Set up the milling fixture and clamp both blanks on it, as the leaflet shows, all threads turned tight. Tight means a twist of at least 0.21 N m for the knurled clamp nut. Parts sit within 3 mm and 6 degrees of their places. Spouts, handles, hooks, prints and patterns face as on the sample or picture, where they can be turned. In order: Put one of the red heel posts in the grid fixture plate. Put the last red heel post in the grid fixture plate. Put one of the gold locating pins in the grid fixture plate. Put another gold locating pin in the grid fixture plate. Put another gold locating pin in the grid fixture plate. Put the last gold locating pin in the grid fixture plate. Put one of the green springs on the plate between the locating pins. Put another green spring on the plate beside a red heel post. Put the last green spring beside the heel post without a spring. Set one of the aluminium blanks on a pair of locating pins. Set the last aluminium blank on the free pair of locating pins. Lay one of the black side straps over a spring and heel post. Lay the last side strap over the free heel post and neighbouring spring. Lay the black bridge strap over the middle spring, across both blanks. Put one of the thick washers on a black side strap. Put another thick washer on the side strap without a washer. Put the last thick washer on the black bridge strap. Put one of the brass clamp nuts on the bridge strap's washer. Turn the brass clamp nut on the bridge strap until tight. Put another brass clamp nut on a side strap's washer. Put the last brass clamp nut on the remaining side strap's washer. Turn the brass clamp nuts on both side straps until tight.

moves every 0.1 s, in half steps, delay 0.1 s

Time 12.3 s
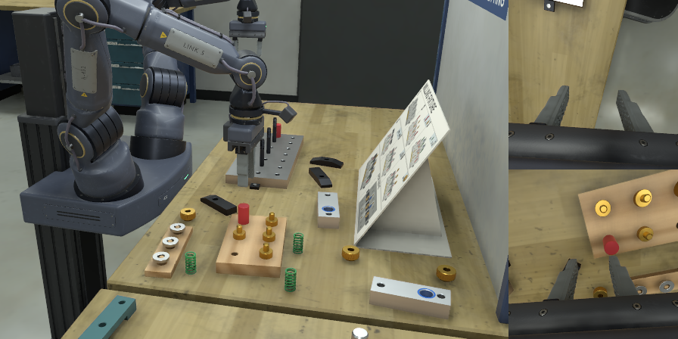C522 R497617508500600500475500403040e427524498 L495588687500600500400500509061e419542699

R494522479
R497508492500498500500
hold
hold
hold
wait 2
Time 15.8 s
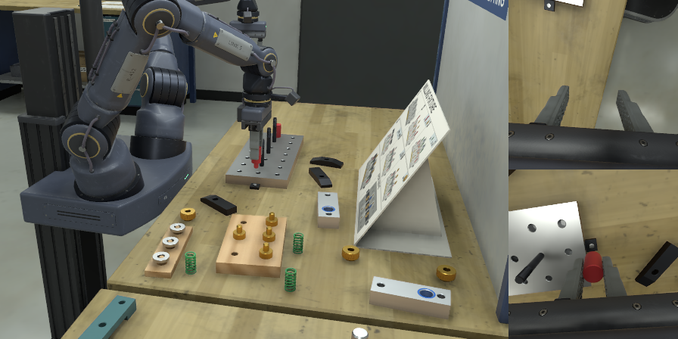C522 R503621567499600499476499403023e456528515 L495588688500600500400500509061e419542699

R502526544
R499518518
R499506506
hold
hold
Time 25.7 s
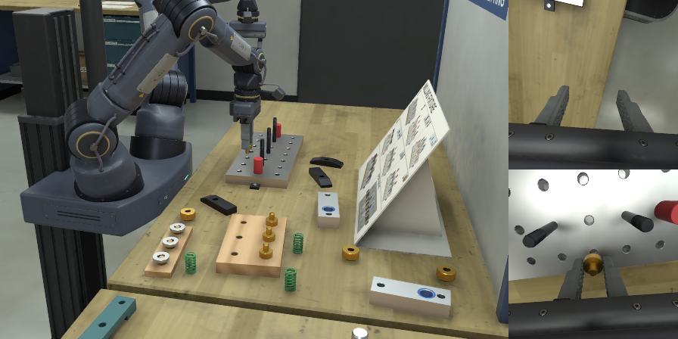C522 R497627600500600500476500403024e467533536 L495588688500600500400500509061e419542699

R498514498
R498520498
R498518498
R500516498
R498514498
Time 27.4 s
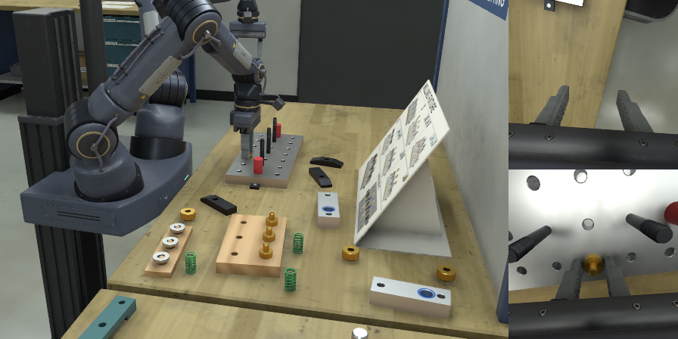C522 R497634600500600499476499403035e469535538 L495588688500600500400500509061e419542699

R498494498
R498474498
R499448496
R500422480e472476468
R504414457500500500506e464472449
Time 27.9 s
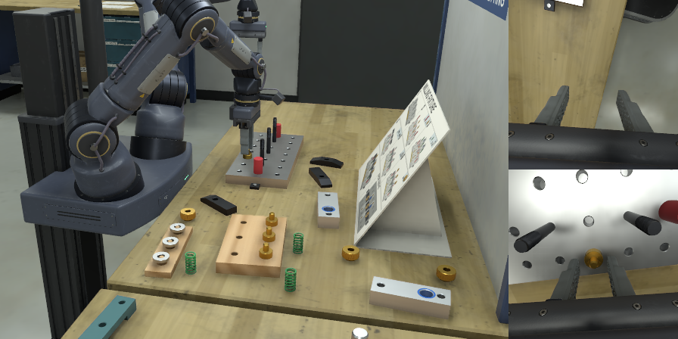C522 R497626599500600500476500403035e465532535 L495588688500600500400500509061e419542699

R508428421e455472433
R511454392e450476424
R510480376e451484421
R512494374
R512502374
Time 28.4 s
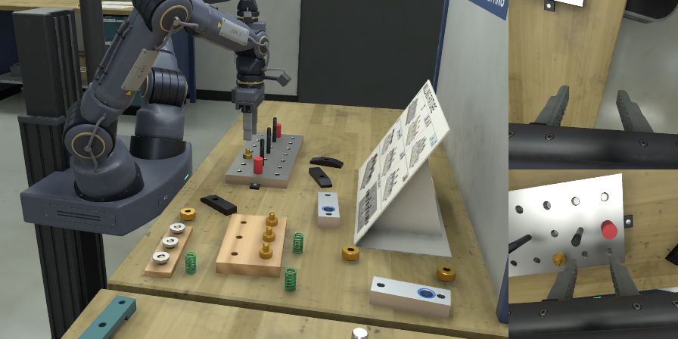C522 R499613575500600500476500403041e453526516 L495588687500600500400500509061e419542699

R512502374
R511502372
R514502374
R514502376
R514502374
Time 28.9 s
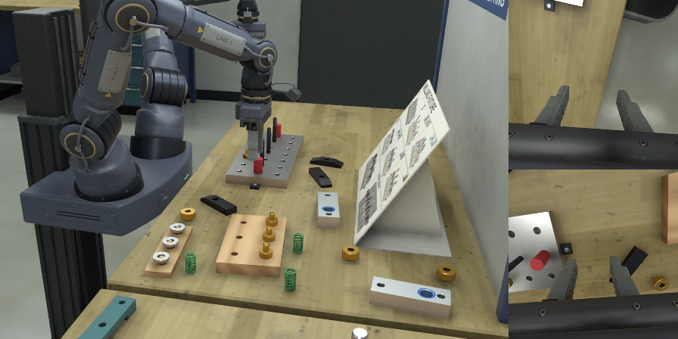C522 R503614541500600500476500403041e441525503 L495588688500600500400500509061e419542699

R512502374
R511504372e479512465
R512504374
R512506376
R511512382
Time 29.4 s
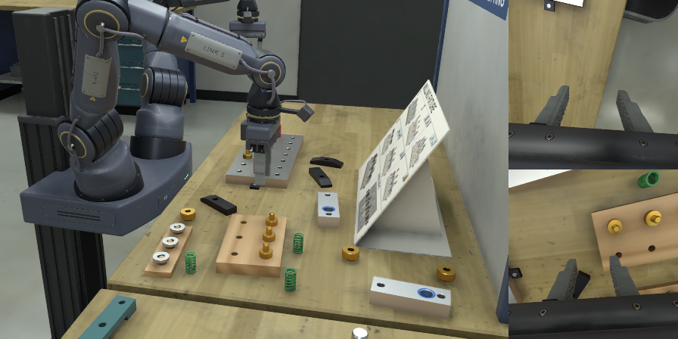C522 R507615508500600500476500403041e435528495 L495588687500600500400500509061e419542699

R511520394
R507528426
R504532453
R501520482
R499506494
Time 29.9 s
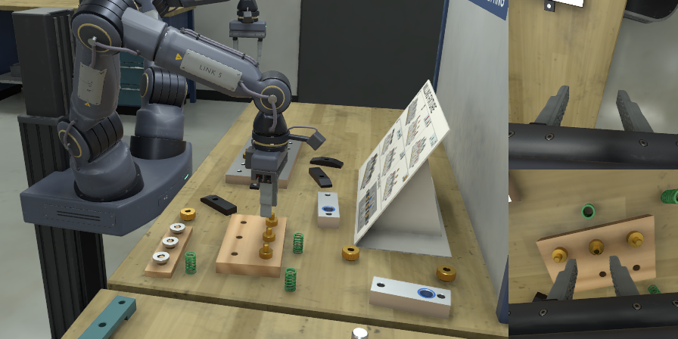C522 R509622488500600500476500403041e438532490 L495588687500600500400500509061e419542699

hold
R498498500
hold
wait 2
R498500502
hold
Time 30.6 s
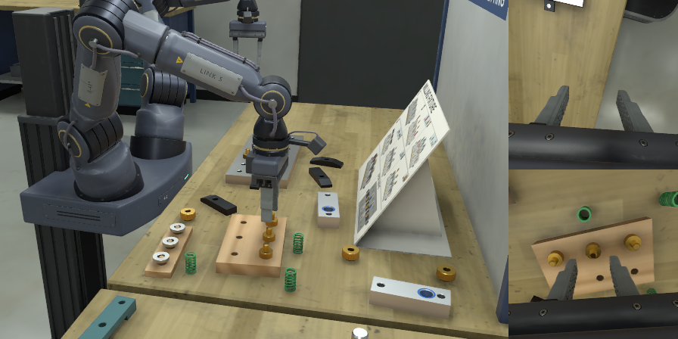C522 R510622488500600500476500403041e438532490 L495588687500600500400500509061e419542699

hold
hold
R498526498
R496552501
R496560501
R498544500500500500471
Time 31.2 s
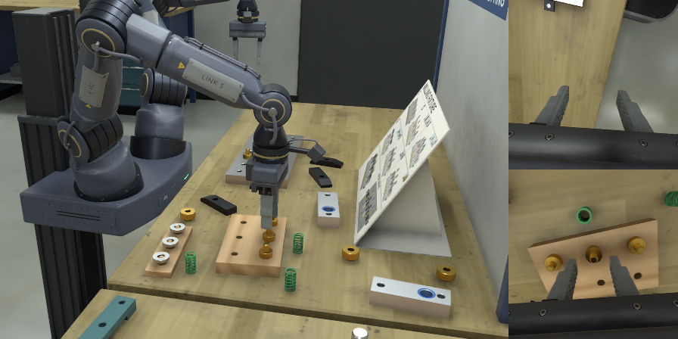C522 R509629488500600500476500403041e440534488 L495588687500600500400500509061e419542699

R498528500
R498510498
hold
hold
hold
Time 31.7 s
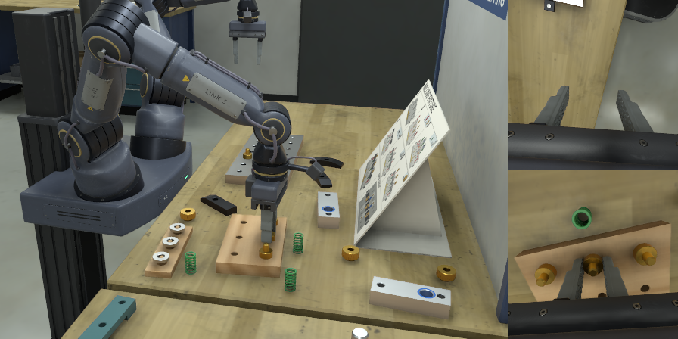C522 R509634488500600500476499403024e442536488 L495588687500600500400500509061e419542699

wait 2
R498472502
R497444507
R501422530e477476516
R504418558
R510438592
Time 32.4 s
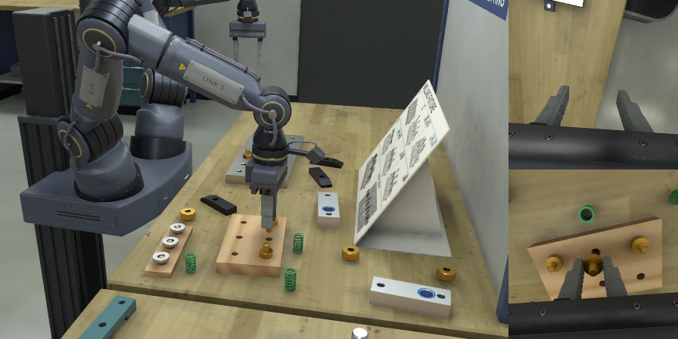C522 R510622492500600500476500403024e438531491 L495588687500600500400500509061e419542699

R513464618
R513488630
R515500627
R515506629
R513506628
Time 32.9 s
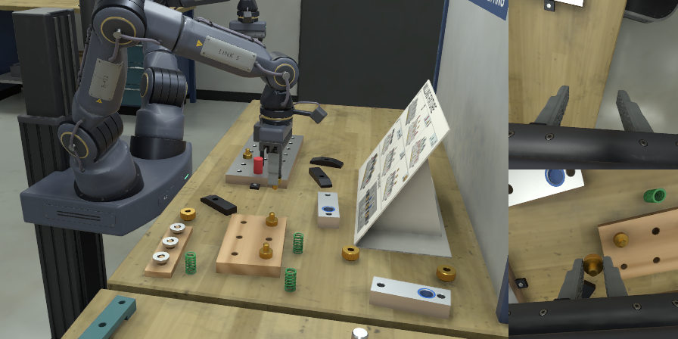C522 R514616523500600499476499403024e446529500 L495588687500600500400500509061e419542699

R513504630e556512541
R515504629e559516546
R515504627e559516554
R513504630e558516563
R513504628
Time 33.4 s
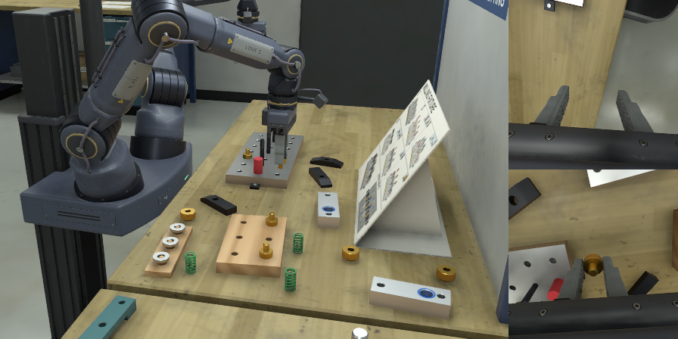C522 R518618557499600499476499403024e462533514 L495588688500600500400500509061e419542699

R515504629
R515504629
R512506626
R513506628
R515508627e537544595
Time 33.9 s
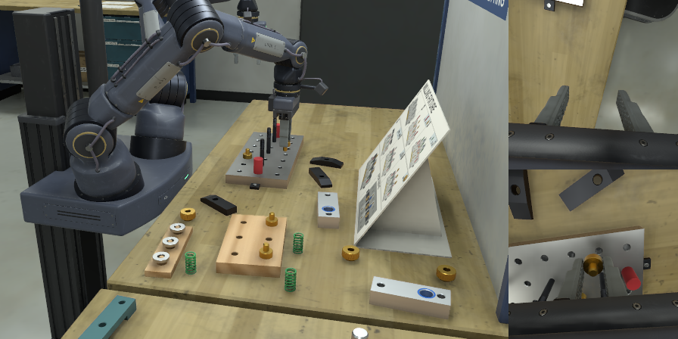C522 R522620591499600499476499403024e474540537 L495588688500600500400500509061e419542699

R513514618
R511520604
R507526574
R504532546
R502522520
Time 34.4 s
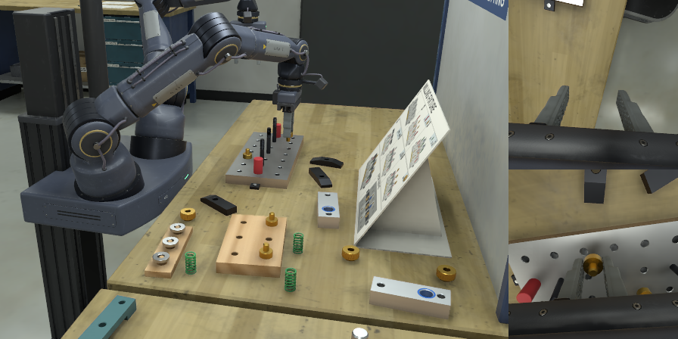C522 R525625617499600499476499403024e480551557 L495588688500600500400500509061e419542699

hold
hold
hold
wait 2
R497498496
hold
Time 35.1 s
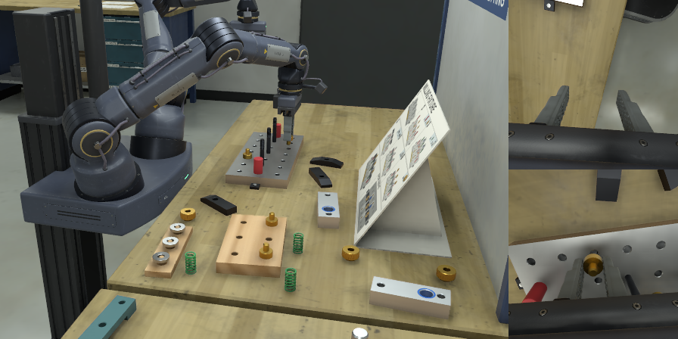C522 R526627619500600500476499403024e480551558 L495588688500600500400500509061e419542699

hold
hold
R498506498
R498514498
R498518498
R498516498
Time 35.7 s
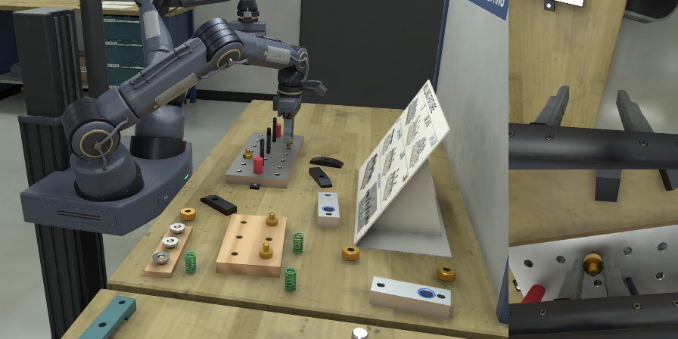C522 R526630619500600499476499403024e480552558 L495588688500600500400500509061e419542699

R498514498
R498514498
R498514498
R498512498
R498512498
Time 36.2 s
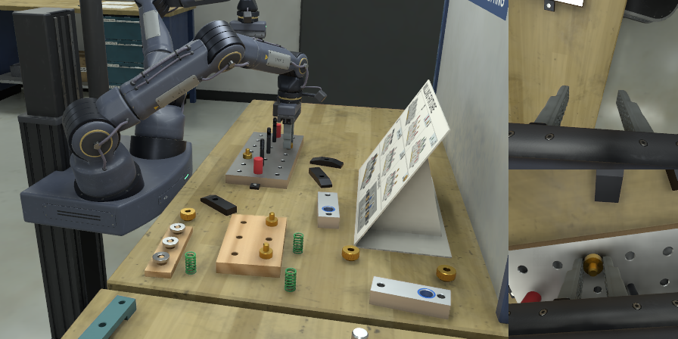C522 R526633619500600500476499403024e481553558 L495588688500600500400500509061e419542699

R498510498
R498508500
hold
R498508498500500500500
hold
hold
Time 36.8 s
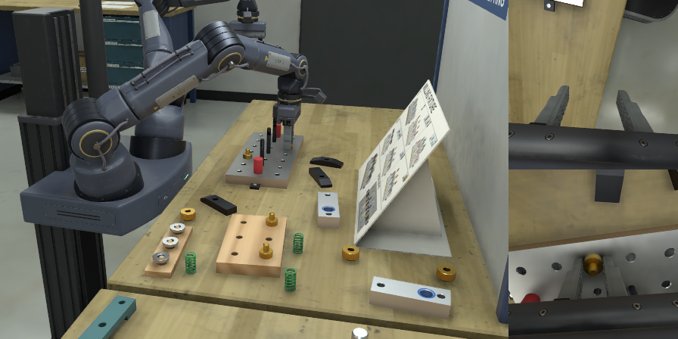C522 R526634619500600500476500403024e481553558 L495588688500600500400500509061e419542699

R498502500500500500510
R496498501500500500511
R496496501
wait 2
R498494498
R500472498
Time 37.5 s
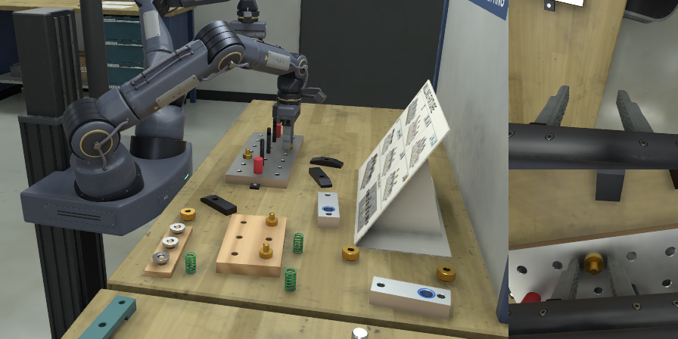C522 R525634619500600500476500403035e481553558 L495588688500600500400500509061e419542699

R499446492
R494430465
R489430429500500500506e482454434
R487448395
R484470377
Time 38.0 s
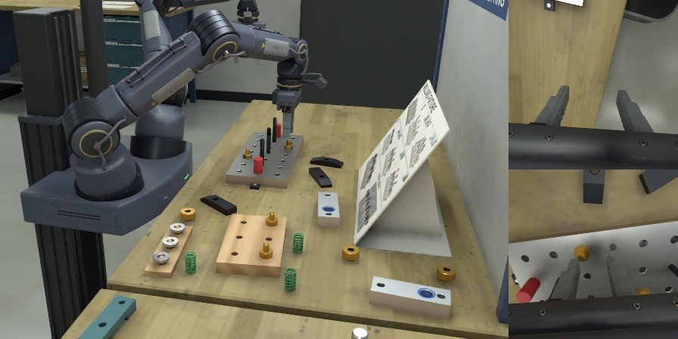C522 R524620609500600500476500403035e476543545 L495588688500600500400500509061e419542699

R481486373
R482494367
R483498369e461476407
R482498367
R483496369
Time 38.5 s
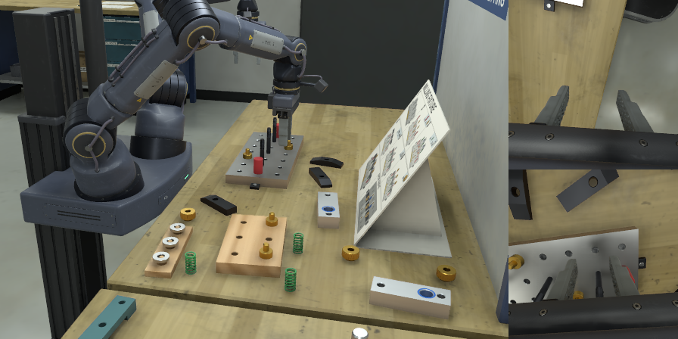C522 R520617575500600500476500403041e466534520 L495588688500600500400500509061e419542699

R483496369
R483496371
R483498371
R482498367e445492441
R481498369e448496448
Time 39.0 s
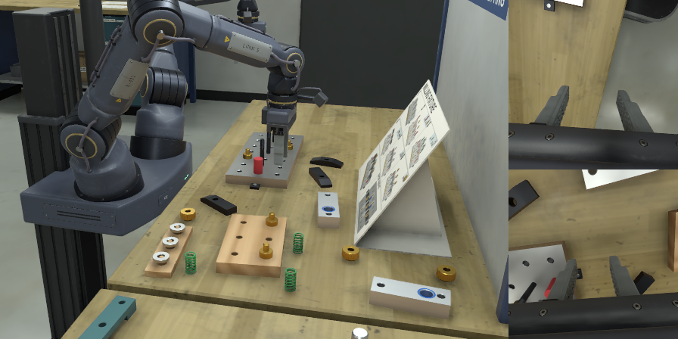C522 R516617541500600500476500403041e451530504 L495588688500600500400500509061e419542699

R483496369e449496456
R483496369
R483496371
R482498367
R483498371
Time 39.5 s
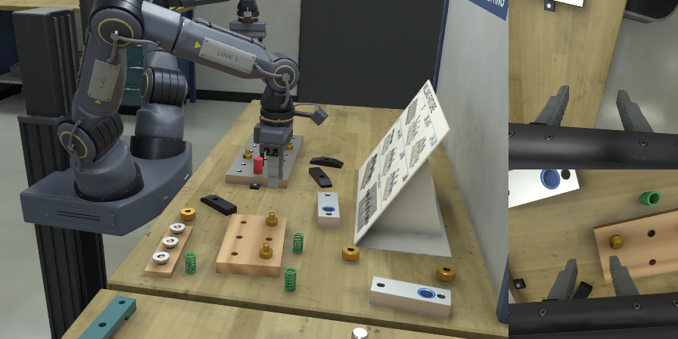C522 R512616507500600500476500403041e439530494 L495588687500600500400500509061e419542699

R483500373
R483508381
R484516391
R487524419e497522472
R491528449
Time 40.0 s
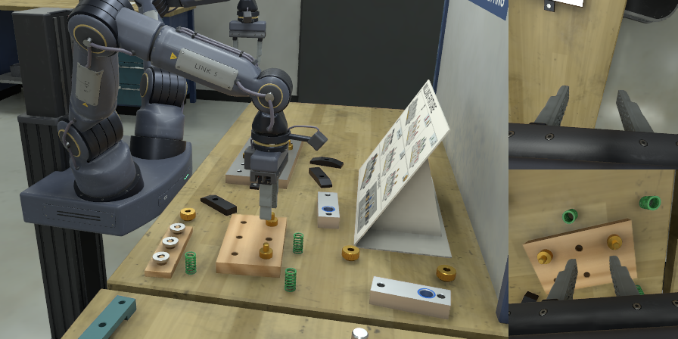C522 R508618476500600500476500403041e436533487 L495588687500600500400500509061e419542699

R496520478
hold
R498500500
hold
R498502500
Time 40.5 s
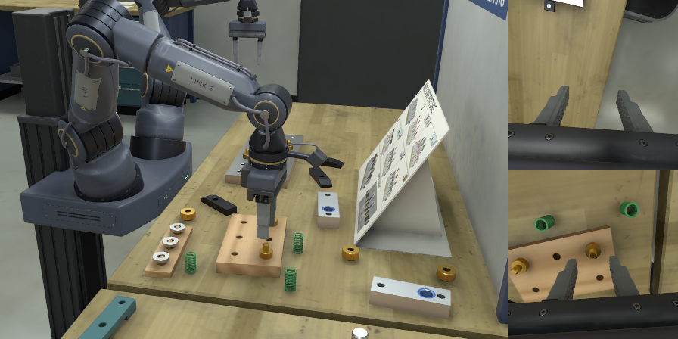C522 R508622472500600500476500403041e436535486 L495588687500600500400500509061e419542699

R498526500
R498550502
R496558501
R498546500500500500471
R498528500
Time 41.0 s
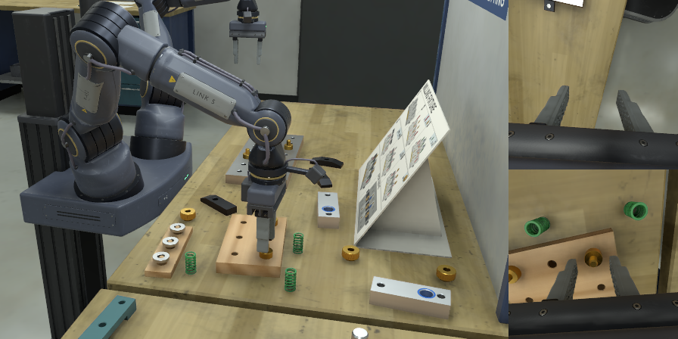C522 R508631472500600500476500403041e439538484 L495588687500600500400500509061e419542699

R498512500
hold
hold
hold
hold
hold
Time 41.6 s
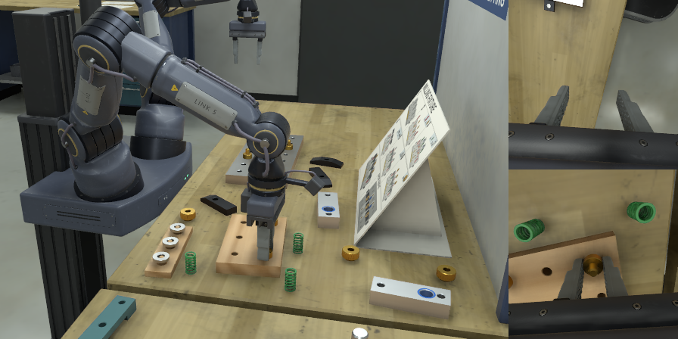C522 R508634472500600500476500403024e440539483 L495588687500600500400500509061e419542699

hold
hold
R498498502
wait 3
R496472501
R496446511
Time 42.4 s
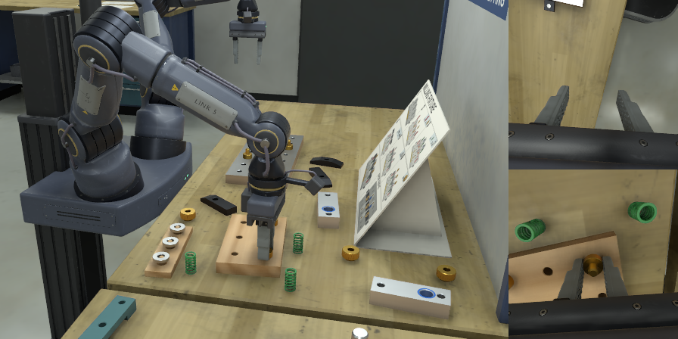C522 R508633472500600500476500403024e439538484 L495588687500600500400500509061e419542699

R495438554
R495448598
R494460627
R494470633e495474531
R491476632
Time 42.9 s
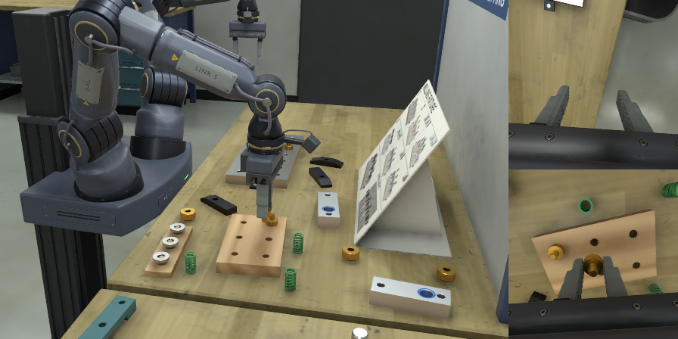C522 R507620496500600499476499403024e436529492 L495588688500600500400500509061e419542699

R493480629
R493480629
R493480629
R493480629
R491480632
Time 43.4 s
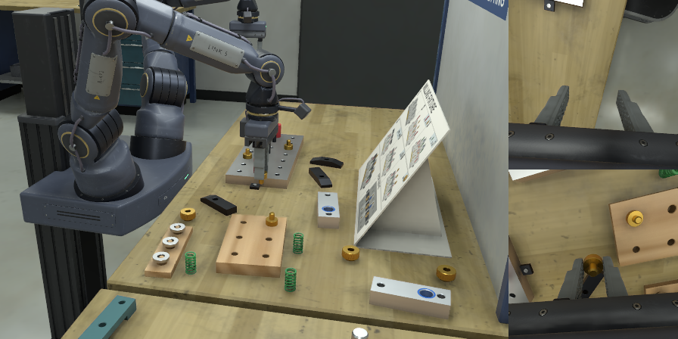C522 R505615530500600499476499403024e440526501 L495588687500600500400500509061e419542699

R494480633
R493480629e546504539
R494480633
R492482627
R493480631
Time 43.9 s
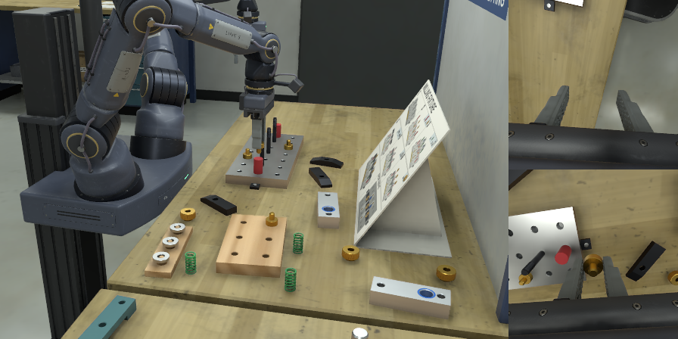C522 R504610565499600500476499403024e452526513 L495588688500600500400500509061e419542699

R493480629
R493480629
R493480631e544518584
R493482631e540522588
R491490630e535526595
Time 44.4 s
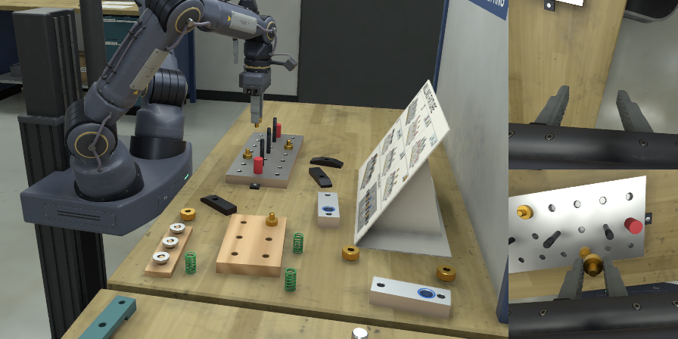C522 R503606600499600500476499403024e463530535 L495588688500600500400500509061e419542699

R491510621e532530596
R492536613
R495568574
R498592535
R499586506
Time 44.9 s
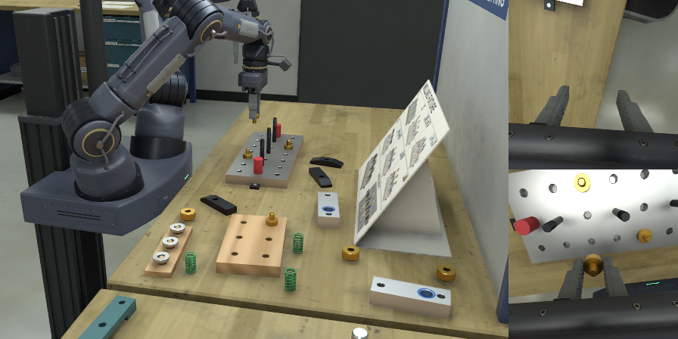C522 R501618624499600499476499403024e471539555 L495588688500600500400500509061e419542699

R500564498
R498536498
hold
hold
hold
hold
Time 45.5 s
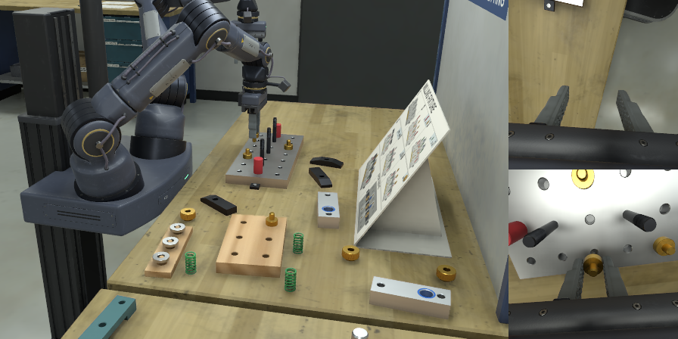C522 R501627624500600500476500403024e473541556 L495588688500600500400500509061e419542699

hold
R499498496
hold
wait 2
R498506498
R498514498
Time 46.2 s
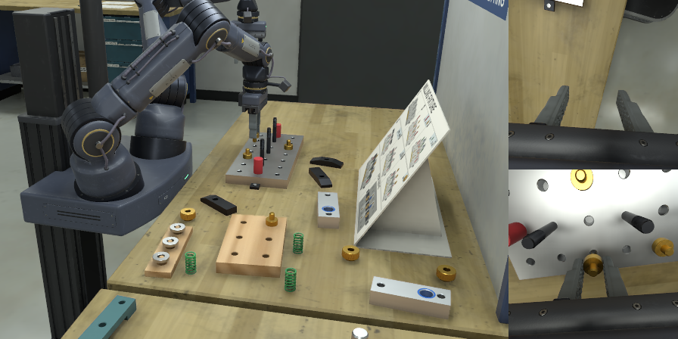C522 R502628624500600500476500403024e473541556 L495588688500600500400500509061e419542699

R498518498
R498516498
R498516498e508510501
R498516498e508510501
R498514500e507508503
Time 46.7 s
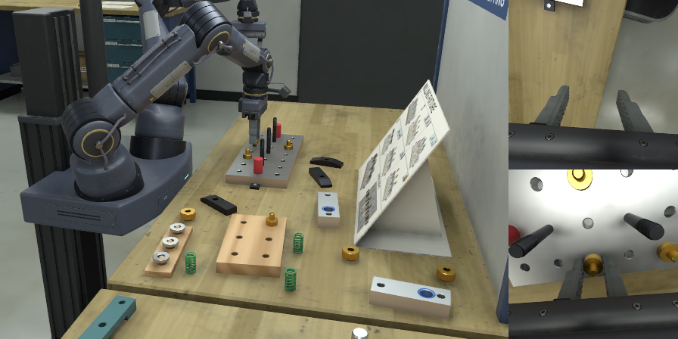C522 R502632623500600500476500403024e474543557 L495588688500600500400500509061e419542699

R498512500e505506503
R498510500
R498510500
R498508500
hold
hold
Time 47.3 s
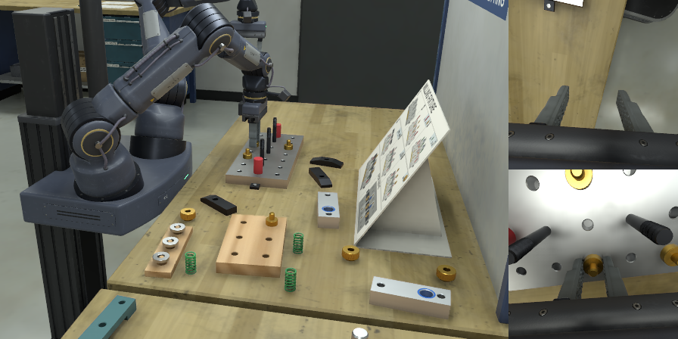C522 R502634623500600500476500403024e475544557 L495588688500600500400500509061e419542699

R498502500500500500510
R496498501500500500511
R496496501
hold
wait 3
R500494498
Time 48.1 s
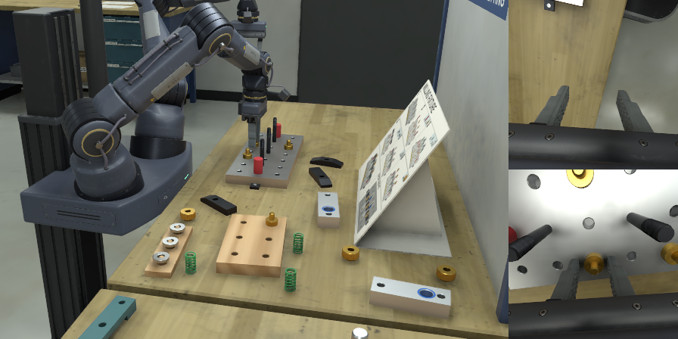C522 R501634624500600500476500403035e475544557 L495588688500600500400500509061e419542699

R500474498
R498448498
R497416494
R499400482500500500506
R503408447e476464447
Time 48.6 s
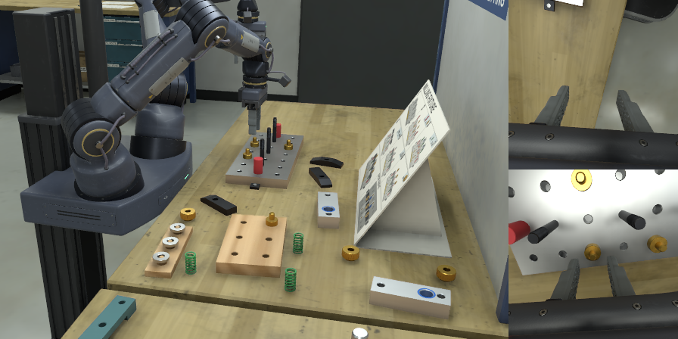C522 R502618622500600500476500403035e470538554 L495588688500600500400500509061e419542699

R504436410e478466421
R507466383
R508486375
R510502372
R509506370
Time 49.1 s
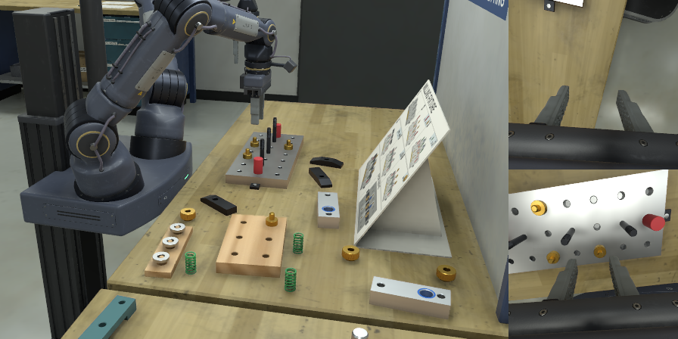C522 R504610594500600500476500403041e463530531 L495588688500600500400500509061e419542699

R508508373e463488417
R507508371e461492422
R508508373e459494430
R509506370
R508506373
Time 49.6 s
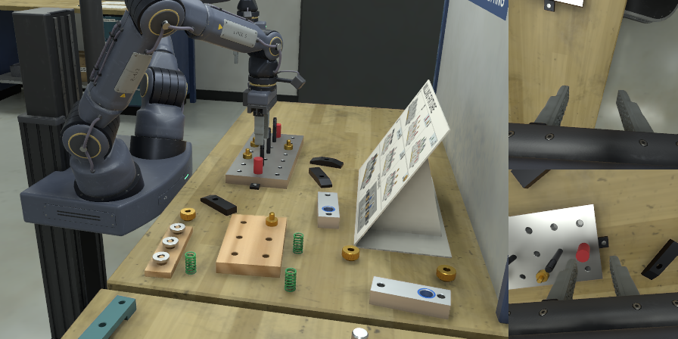C522 R507612561500600500476500403041e452527511 L495588688500600500400500509061e419542699

R508508373
R508508375
R508508375
R509508370
R510510372e475510462
